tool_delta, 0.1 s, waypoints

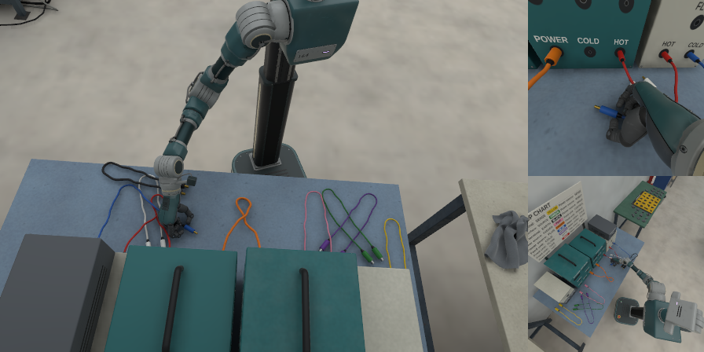R -174 1108 404, 44 86 -24, -46 -1 -89, 13, tips 17 27 107, 17 67 108, 6 43 74, -10 40 66, -21 39 60. Base. Camera 1108, 7 87 49, 100 -8 0

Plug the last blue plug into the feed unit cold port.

R501500502501500500499t500500500i500500500m500500500r500500499l500500499 B500500501
